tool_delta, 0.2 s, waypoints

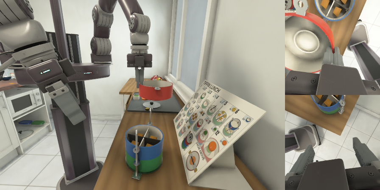R -169 131 294, 30 93 20, 54 0 -84, 94. L -11 118 517, 1 100 0, -100 1 -3, 4. Base. Camera 1250, 0 30 95, 100 -1 0

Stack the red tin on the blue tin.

R501500500500501500500 L548524489499501514496 B500500500
